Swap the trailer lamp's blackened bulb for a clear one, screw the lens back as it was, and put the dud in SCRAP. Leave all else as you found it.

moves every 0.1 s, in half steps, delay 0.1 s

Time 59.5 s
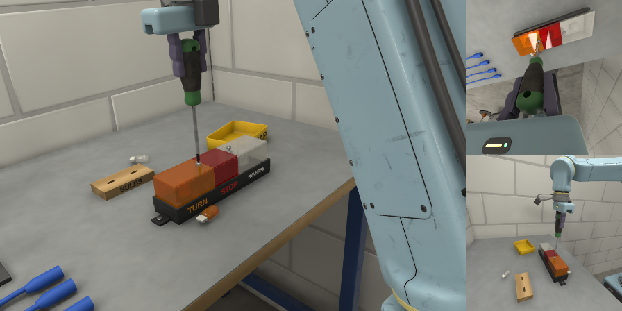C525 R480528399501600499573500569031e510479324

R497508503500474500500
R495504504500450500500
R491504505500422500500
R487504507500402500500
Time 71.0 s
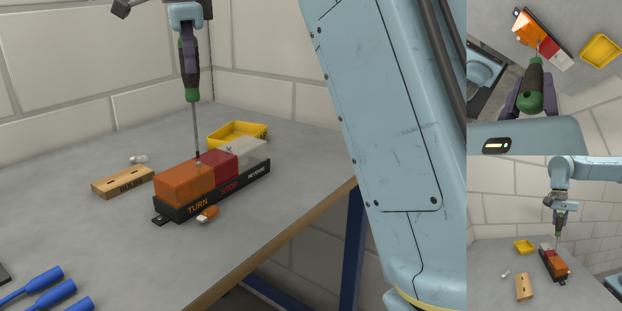C525 R476526400502600500491500600031e512480327

R513498495500604500500
R511500494500590500500
R506500494501566502500
R505500496501536502500
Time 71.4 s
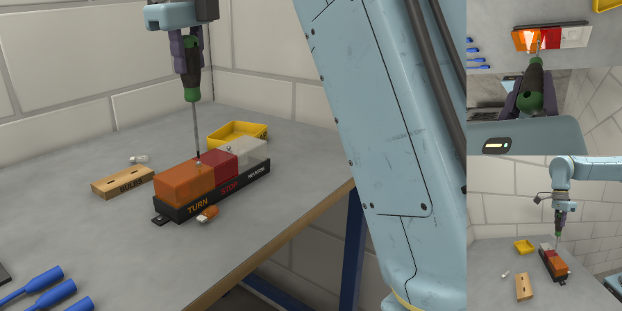C525 R479526399502600499562500579031e511479325

R502500499500514500500
hold
hold
hold
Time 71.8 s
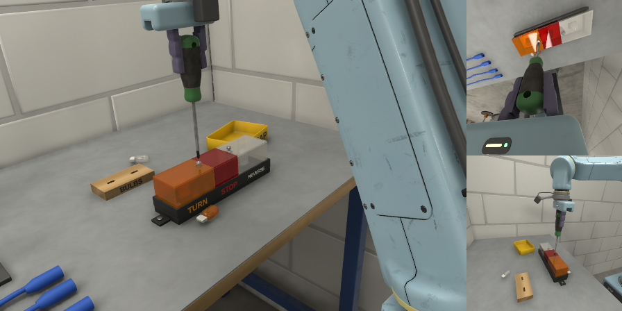C525 R480526399501600499574500567031e510479324

R500504500500498500500
R499508498500496500500
R500510500500494500500
R500510500500492500500
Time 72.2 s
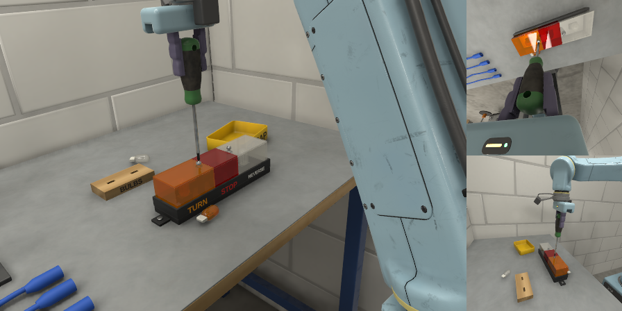C525 R480528399502600499573500569031e511479324

R499508503498474501500
R495504504500450500500
R491502505500422500500
R487502507499402498500
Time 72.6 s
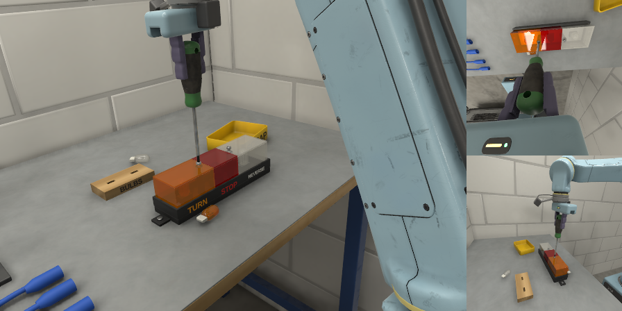C525 R479528399501600499551500586031e511479324

R486502503499394498500
R485502501500390500500
R486502496500388500500
R485502495499390498500
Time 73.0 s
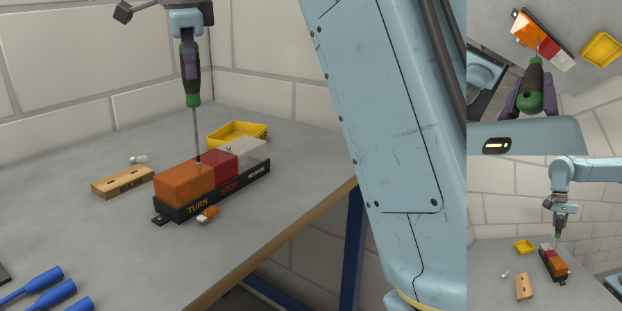C525 R476528400501600501474500597031e512479326

R487502492499388498500
R490502489499390498500
R493502487499390498500e520496502
R495502485499392498500
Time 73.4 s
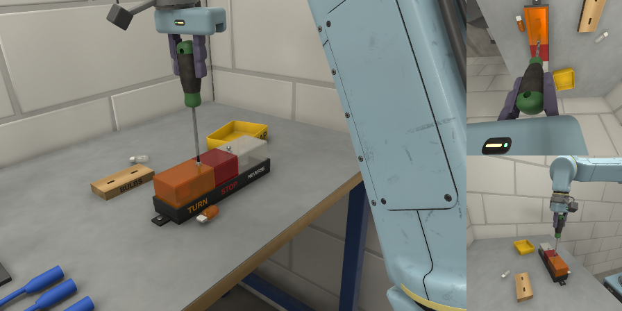C525 R473528398501600502411499546031e514479326

R499502485499392498500
R501502485499392498500
R504502486499394498500
R506502487499394498500
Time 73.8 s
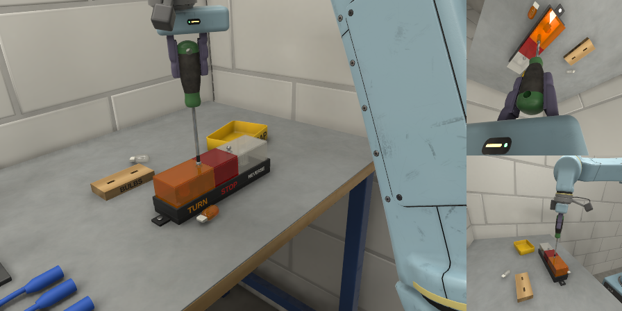C525 R473528395499600502405500468031e519478326

R509502488499396498500
R511502490499398498500
R512502492499400498500
R513502495499402498500
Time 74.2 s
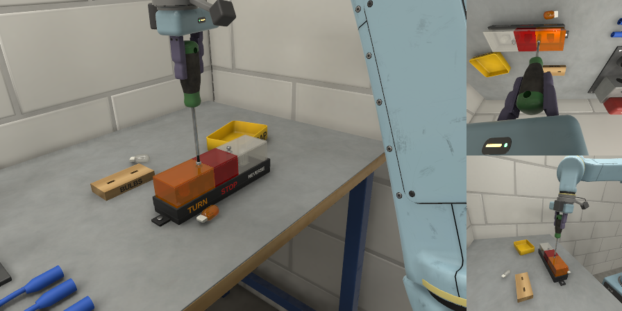C525 R475528393497600501456500410031e522476325

R514502497499400498500
R515502501499400498500
R514502504501402497500e519502512
R514502504499404498500
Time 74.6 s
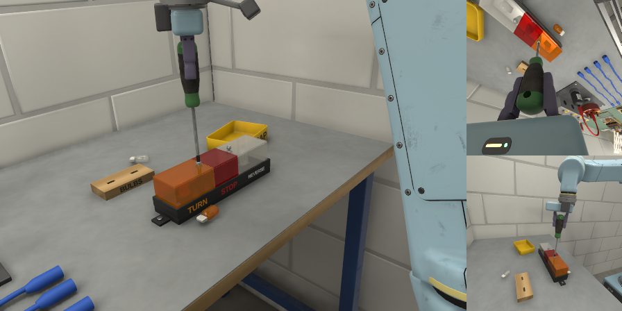C525 R477528392498600499529500404031e525476325

R513502506500422500500
R506500506499444498500
R503492503499470498500
R502484499500498500500
